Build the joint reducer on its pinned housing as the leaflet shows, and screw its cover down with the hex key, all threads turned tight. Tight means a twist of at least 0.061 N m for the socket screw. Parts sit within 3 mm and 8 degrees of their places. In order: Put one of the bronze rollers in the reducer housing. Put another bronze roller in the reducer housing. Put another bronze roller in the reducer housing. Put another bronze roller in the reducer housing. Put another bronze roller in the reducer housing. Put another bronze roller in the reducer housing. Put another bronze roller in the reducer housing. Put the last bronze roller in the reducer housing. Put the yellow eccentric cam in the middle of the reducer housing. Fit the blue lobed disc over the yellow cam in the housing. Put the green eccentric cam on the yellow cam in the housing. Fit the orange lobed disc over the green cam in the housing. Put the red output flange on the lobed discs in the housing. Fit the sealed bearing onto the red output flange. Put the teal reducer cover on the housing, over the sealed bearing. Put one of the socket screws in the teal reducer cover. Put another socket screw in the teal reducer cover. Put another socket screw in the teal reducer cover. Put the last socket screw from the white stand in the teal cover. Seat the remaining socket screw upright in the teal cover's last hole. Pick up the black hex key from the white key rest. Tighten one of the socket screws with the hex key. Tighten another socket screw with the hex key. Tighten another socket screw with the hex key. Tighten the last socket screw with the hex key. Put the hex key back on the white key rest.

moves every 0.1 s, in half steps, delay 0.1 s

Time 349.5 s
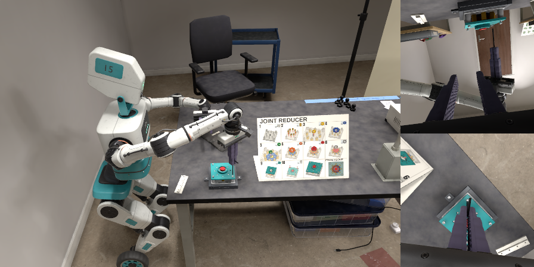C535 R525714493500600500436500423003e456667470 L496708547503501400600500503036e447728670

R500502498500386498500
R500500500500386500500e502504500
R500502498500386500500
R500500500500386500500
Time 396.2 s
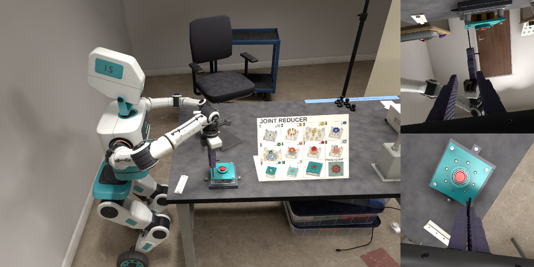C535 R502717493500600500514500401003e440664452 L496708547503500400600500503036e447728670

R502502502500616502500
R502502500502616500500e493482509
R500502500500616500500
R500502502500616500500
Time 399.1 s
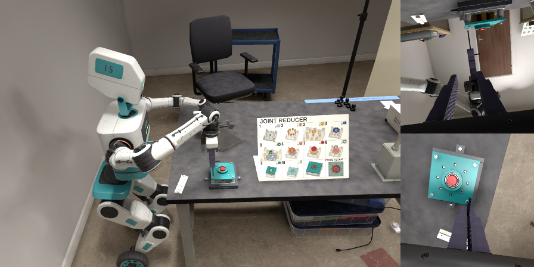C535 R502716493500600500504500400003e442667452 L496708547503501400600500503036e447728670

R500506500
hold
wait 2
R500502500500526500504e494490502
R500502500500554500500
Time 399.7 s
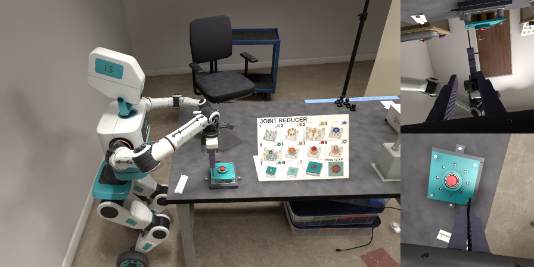C535 R502717493500600500501500400003e441666452 L496708547503501400600500503036e447728670

R500500502500562500500
R500500502500562500500
R502502500500562500500e494488504
R502502500500560500500
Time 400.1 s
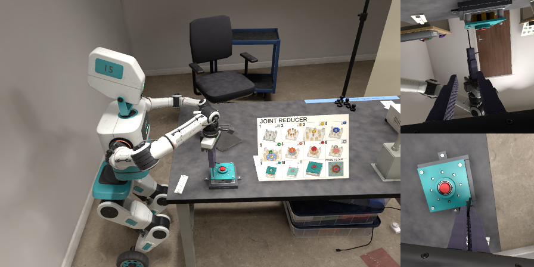C535 R502717493500600500455500411004e440664452 L496708547503501400600500503036e447728670

R502502500500560500500
R502502500500560500500
R500502500500560500500
R500502500500562500500e492488505
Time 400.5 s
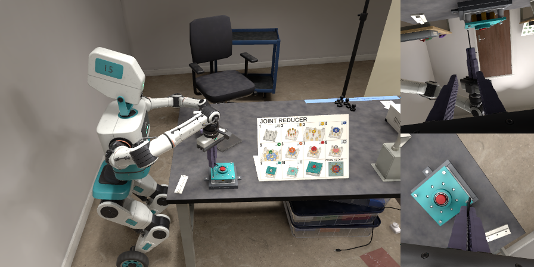C535 R502717493500600500420500440004e440663453 L496708547503501400600500503036e447728670

R502502500500562500500
R502502500502556500500
R502502500502536498504
hold
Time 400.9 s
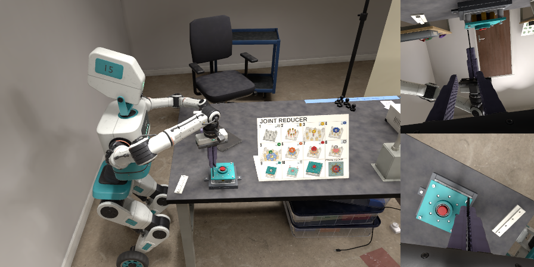C535 R502717493499600500403499477004e439661454 L496708547503501400600500503036e447728670

hold
hold
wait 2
R500502498500470500490
R500500498500444500500e502506496
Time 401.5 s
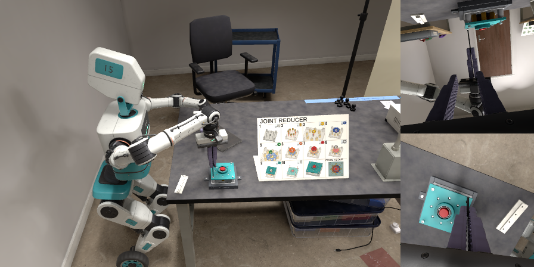C535 R502717493500600500403500477004e439661454 L496708547503501400600500503036e447728670

R500494498500460500500
R500488500500486498500
R502488498
R502492496
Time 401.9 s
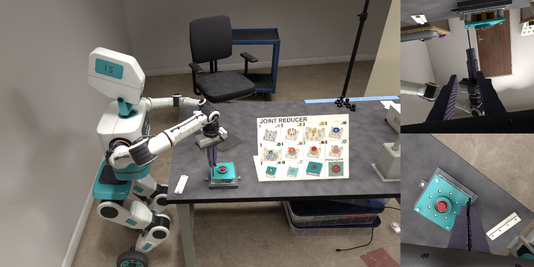C535 R502715493500600500411500454003e439661454 L496708547503501400600500503036e447728670

R502496496
hold
hold
hold
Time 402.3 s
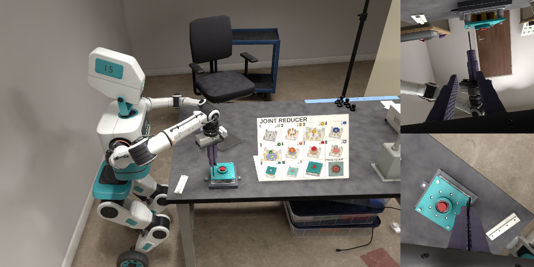C535 R503715492500600500411500455003e439661454 L496708547503501400600500503036e447728670

R504488504500454500500
R509476509500408500500
R513482517500394500500e521504517
R519494521498394500500e524502522
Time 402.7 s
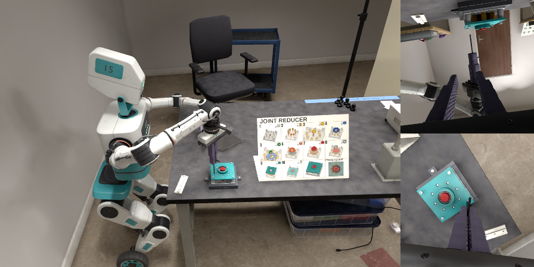C535 R504711495500600500448501415003e442662456 L496708547503501400600500503036e447728670

R526500526498394500500e530508526
R530502532500394500500e534510532
R535502536500394500500e535510536
R535500538500392498500e535510540
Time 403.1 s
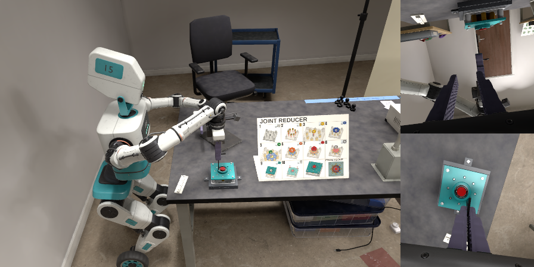C535 R511711501499600500527500404003e450664463 L496708547503501400600500503036e447728670

R535500538500392498500e533510542
R537500536500394498500e533510546
R535500536500394500500e529512546
R532500534500394498500e527510544
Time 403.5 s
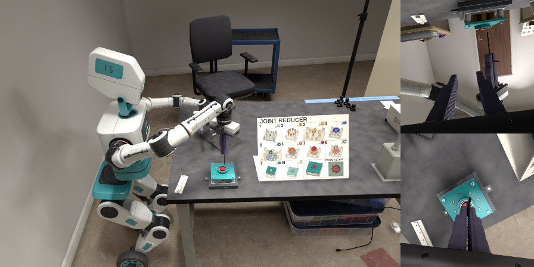C535 R518711510499600500589501454003e457667473 L496708547503501400600500503036e447728670

R528500530500392498500e521510541
R524502524500392498500e518510535
R517508517500394498500e516508523
R511510509500394500500e509510511
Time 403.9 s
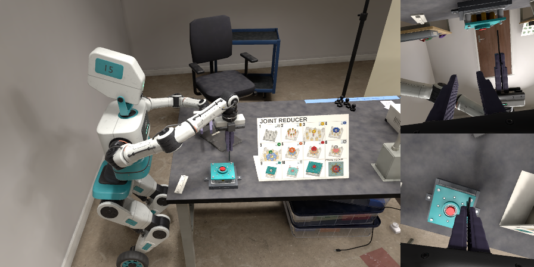C535 R524712515500600500594500534003e461669481 L496708547503501400600500503036e447728670

R506510506500394500500e504514502
R502510502500400498500e506508496
R500506500500438500500
R500502500502480500500
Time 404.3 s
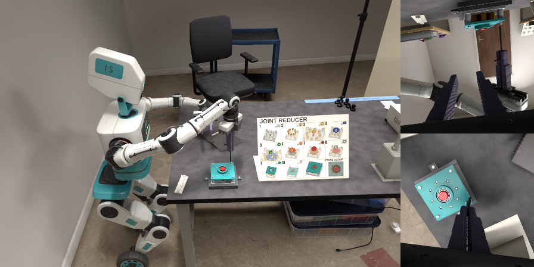C535 R524714516500600499552500585003e462671481 L496708547503501400600500503036e447728670

hold
R500500500500500500500
hold
hold
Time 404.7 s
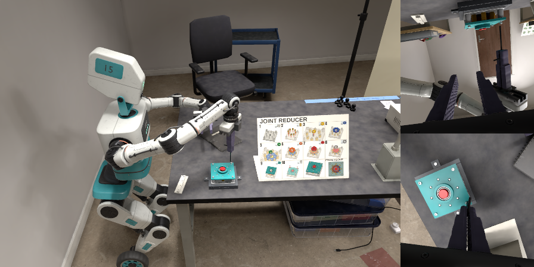C535 R524714516500600500551500586003e462671481 L496708547503501400600500503036e447728670

R504502496
R508502493
R506504496
R502504500
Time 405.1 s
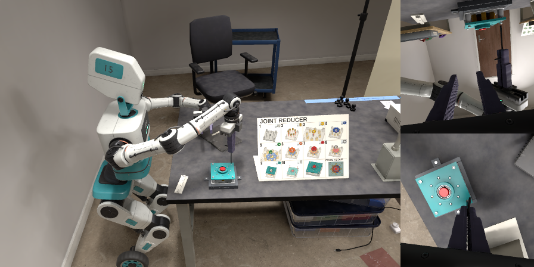C535 R525715515500600500551500586003e463672482 L496708547503501400600500503036e447728670

R500504500
R500506500
R500506500
R500506500
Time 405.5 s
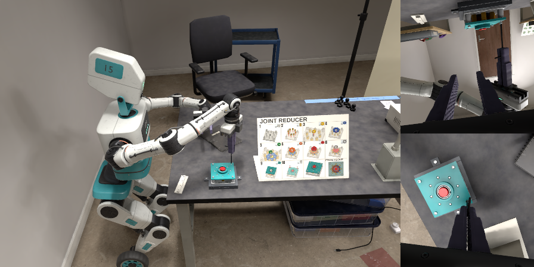C535 R525716515500600500551500586003e463672481 L496708547503501400600500503036e447728670

R500504500
hold
hold
R500502500500550500500
R500502500500600500500e496494500
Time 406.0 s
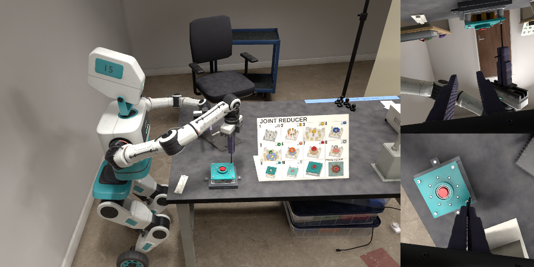C535 R525716515500600500556500583003e463672481 L496708547503501400600500503036e447728670

R500502500500614500500
R500502500500616500500
R500500500500616500500e496490500
R500500500500616500500
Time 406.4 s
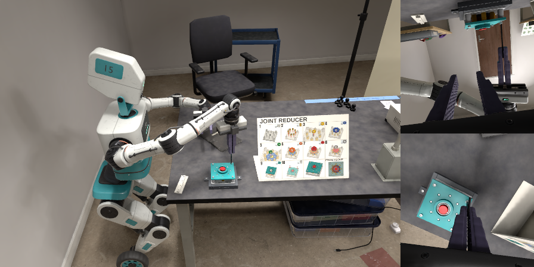C535 R525716515500600500600500510003e462671481 L496708547503501400600500503036e447728670

R500502502500616500500
R500502502500616500500e496490502
R500502500502616500500
R500502500502616500500
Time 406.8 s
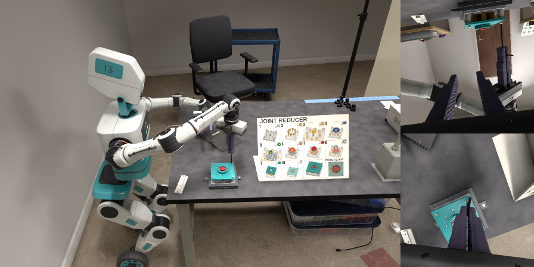C535 R525716515500600499570500429003e461669481 L496707547503501400600500503036e447728670

R500502502500616500500e494490504
R500502502500616500500
R500502502500616500500
R502502500502616500500e496490504
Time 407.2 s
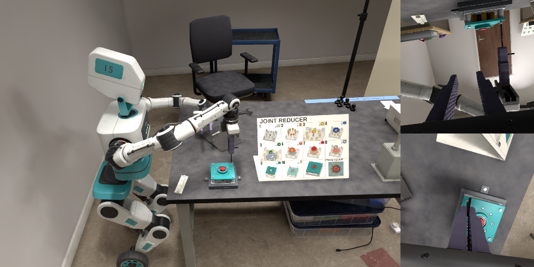C535 R525716515500600499489500401003e460667482 L496708547503501400600500503036e447728670

R502502500502616500500
R500502500500616500500
R500502500500616500500e494486504
R502502500500618500500
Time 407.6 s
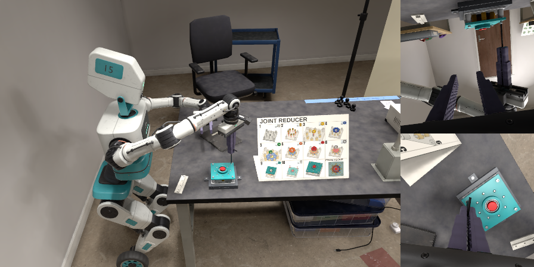C535 R525716516500600500415500447003e459665483 L496708547503501400600500503036e447728670

R502502500500616500500
R502502500500616500500e497490508
R500502500500616500500
R500500500500608500500
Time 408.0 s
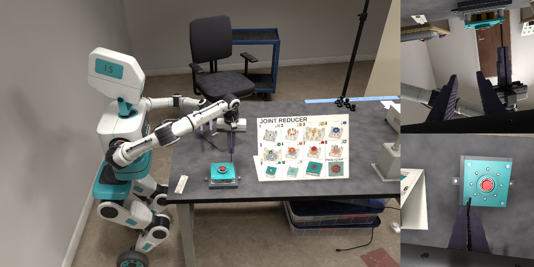C535 R525716516500600500406500533003e458662484 L496708547503501400600500503036e447728670

R500490500500560500500
R500482500500502500500e499492512
R500482500500446500500e501496508
R500492500500404500500e504504500
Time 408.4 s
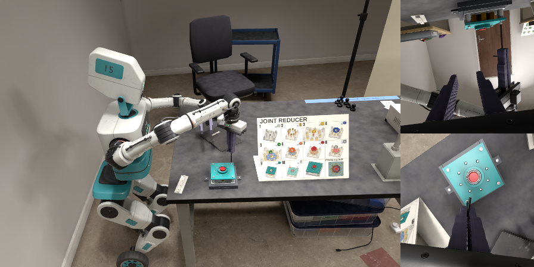C535 R525714516500600500418500557003e458661486 L496708547503501400600500503036e447728670

R500498498500388500500e506508494
R498502500500386500500
R498502500500386500500
R500502500500386500500e504508498
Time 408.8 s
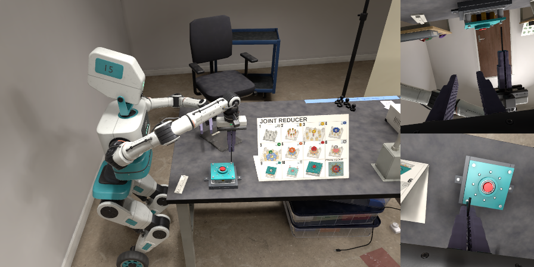C535 R525713516500600500403500476003e459664484 L496708547503501400600500503036e447728670

R500502498500386500500
R500500500500386500500
R500502500500386500500e504508498
R500502500500386500500
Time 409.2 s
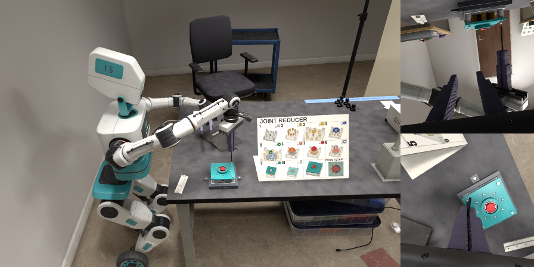C535 R525714515500600500456500410003e460666483 L496708547503501400600500503036e447728670

R500500500500384498500
R500502498500384498500e504506494
R500502498498386500500
R500500500498386500500
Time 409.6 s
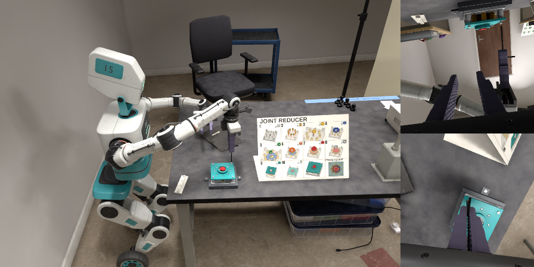C535 R525714515500600500542500409003e461668482 L496708547503501400600500503036e447728670

R502502500500386500500e502508498
R502502498500386500500
R500500500500384500500
R500502500500384498500e504504496
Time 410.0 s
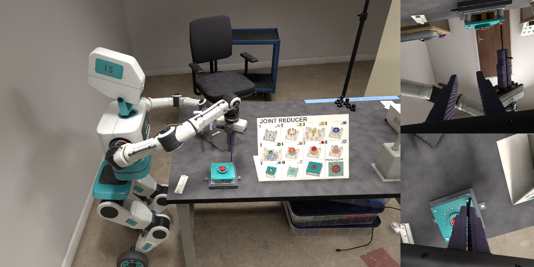C535 R525714515500600500597500474003e462670482 L496708547503501400600500503036e447728670

R502502500500386498500
R502500500500386500500
R500502502500386500500e502504500
R500502502500386500500
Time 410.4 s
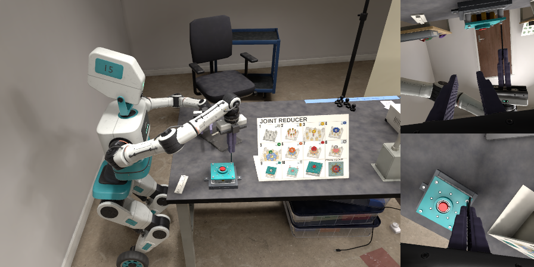C535 R525715515500600500581500558003e462671482 L496708547503501400600500503036e447728670

R500500500500386500500
R500502500500392500500
R500500500500434500500e498500498
R500500500500478500500
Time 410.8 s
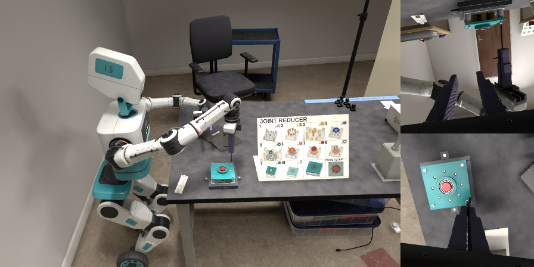C535 R525715515500600500514500599003e463672482 L496708547503501400600500503036e447728670

hold
hold
R502502500
R502504500
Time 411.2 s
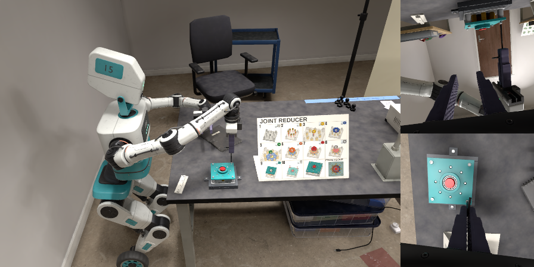C535 R525715515500600500510500599003e463672482 L496708547503501400600500503036e447728670

R500506500
R500508500
hold
hold
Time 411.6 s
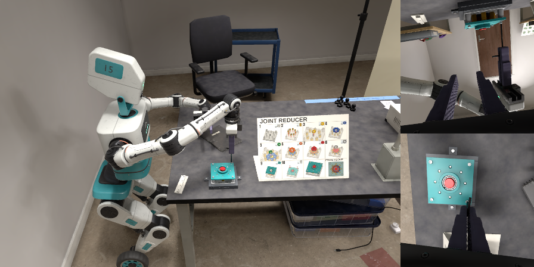C535 R525716515500600500510500599003e463673481 L496708547503501400600500503036e447728670

R500502500500550500500
R498502500500598500500
R498502500500614500500e494490496
R500502500500616500500
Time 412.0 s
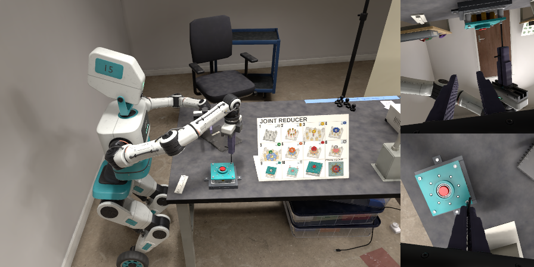C535 R525716515500600500564500577003e462672481 L496708547503501400600500503036e447728670

R500502500500616500500
R500502500500616500500e496492500
R500502500500616500500
R500502500500616500500
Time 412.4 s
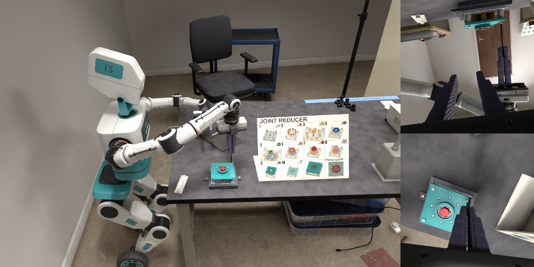C535 R525716515500600500600500498003e462670481 L496708547503501400600500503036e447728670

R500502502500616500500e496492500
R500502502502616500500
R500502502502616500500
R500500502502616500500e496488504
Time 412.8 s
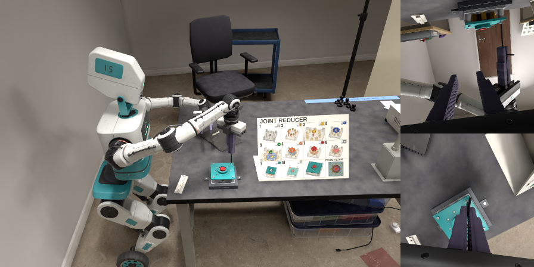C535 R525716515500600500561500421003e461669481 L496708547503501400600500503036e447728670

R500500502500616500500
R500502502500616500500
R502502502500616500500e494490504
R502500500502616500500
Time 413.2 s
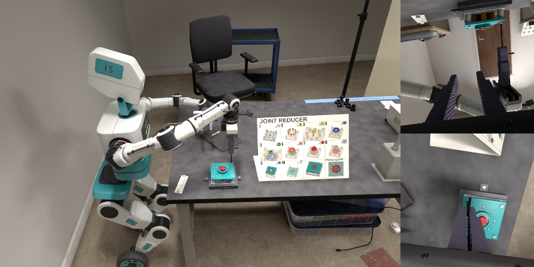C535 R525716515500600500477500403003e460667482 L496707547503501400600500503036e447728670

R502502500500616500500
R502502500500616500500e494490504
R500500500500616500500
R500500500500616500500
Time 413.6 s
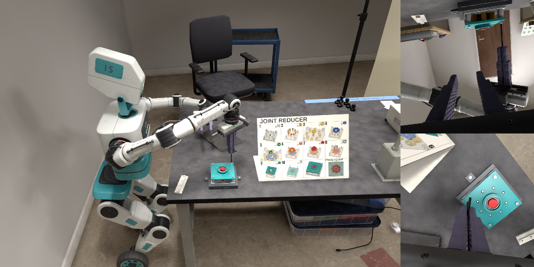C535 R525716516500600500410500457003e459665483 L496708547503501400600500503036e447728670

R500502500500616500500e492486507
R500502500500616500500
R500502500500616500500
R500500500500606500500
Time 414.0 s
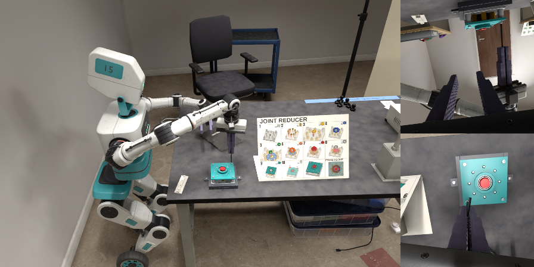C535 R525716515500600500410500543003e458662484 L496708547503501400600500503036e447728670

R500490500500560500500
R500482500500502500500
R500482500500446500500e501496510
R500494500500404500500e502502504
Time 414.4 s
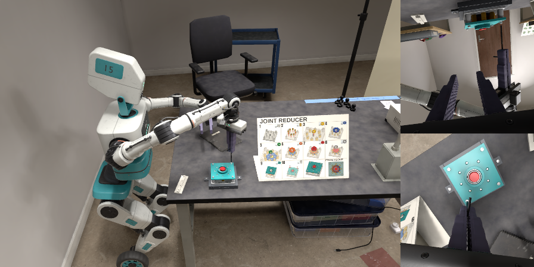C535 R525714515500600500413500550003e458662485 L496707547503501400600500503036e447728670

R500498500500388500500
R500500500500386500500
R500502500500386500500e506508496
R500502500500386500500
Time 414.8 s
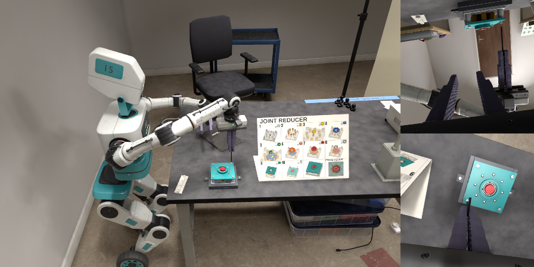C535 R525714516500600500406500466003e459664484 L496707547503501400600500503036e447728670

R498502498500386500500
R500502498500386500500e502508496
R500500500500384498500
R500500502498384498500
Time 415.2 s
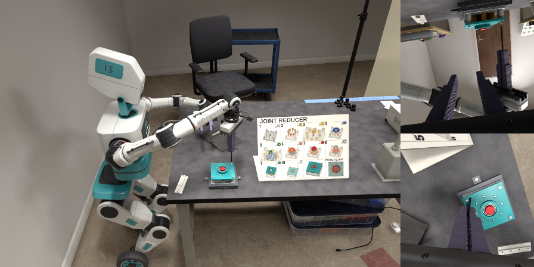C535 R525714516500600501467501406003e460666483 L496708547503501400600500503036e447728670

R500502498498386500500
R500502498500386500500e504506498
R500502500500386500500
R500502500500386500500
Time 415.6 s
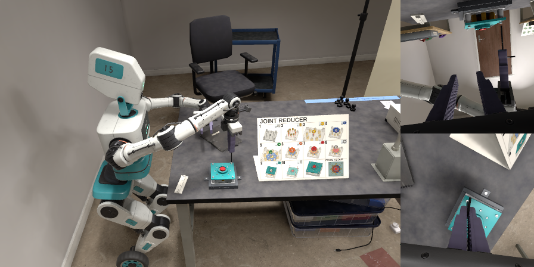C535 R525714515500600500551500414003e461668482 L496708547503501400600500503036e447728670

R502502498500386500500e504506498
R502500498500386498500
R500500500500384498500
R500504500498384500500e502506502
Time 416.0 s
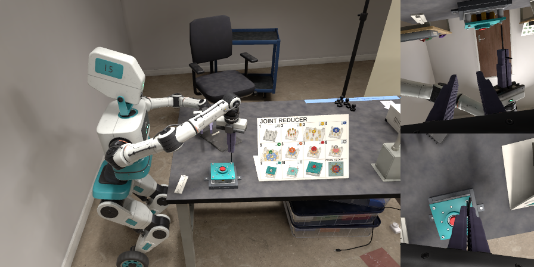C535 R525714515500600500599500485003e462670481 L496707547503501400600500503036e447728670

R500502500500386500500
R500500502500386500500
R502502500500386500500e502506500
R502502502500384500500
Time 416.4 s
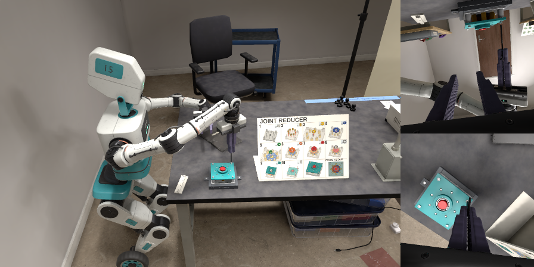C535 R525715515500600500574500567003e462671482 L496708547503501400600500503036e447728670

R500500500500384498500
R500502500500394498500
R500500500500434500500e500500500
hold
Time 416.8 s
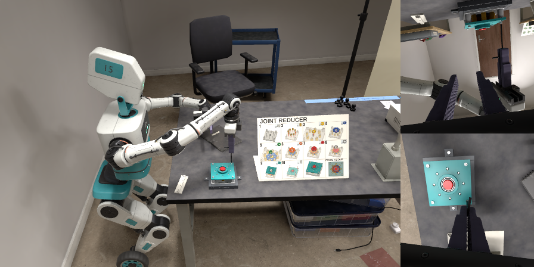C535 R525715515500600500511500599003e463673481 L496708547503501400600500503036e447728670

hold
hold
R500502500
R502504500
R502506500
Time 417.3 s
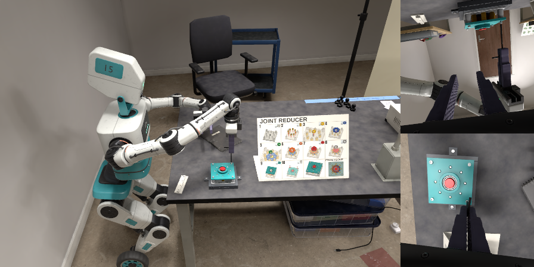C535 R525715515500600500510500599003e463672481 L496708547503501400600500503036e447728670

R500508500
hold
R500504500
hold
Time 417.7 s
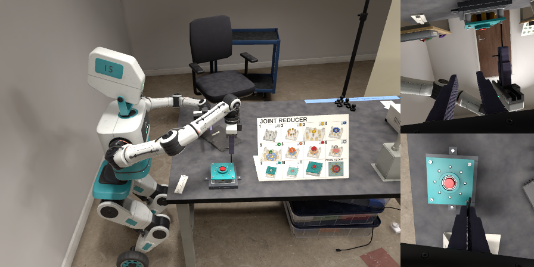C535 R525716515500600500510500599003e463673481 L496708547503501400600500503036e447728670

hold
R500502500500548500500
R500502500500598500500e496494500
R500502500502614500500
R500502500500616500500
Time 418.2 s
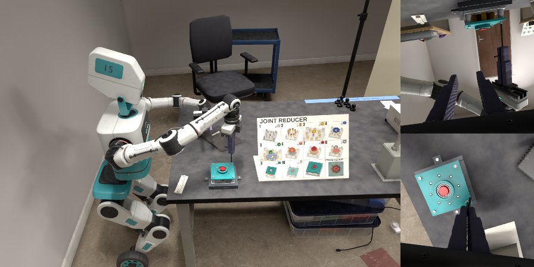C535 R525716515500600500564500577003e462672480 L496708547503501400600500503036e447728670

R500502500500616502500e496492502
R500502500500616500500
R498502500500616500500
R500502500500616500500e496492502
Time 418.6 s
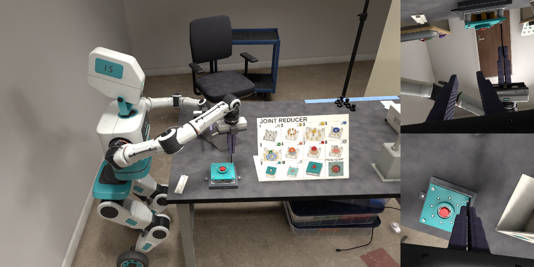C535 R525716515500600500600500498003e462671480 L496708547503501400600500503036e447728670

R500502502502616500500
R500502502500616500500
R500502502500614500500e496490504
R500502502502616500500
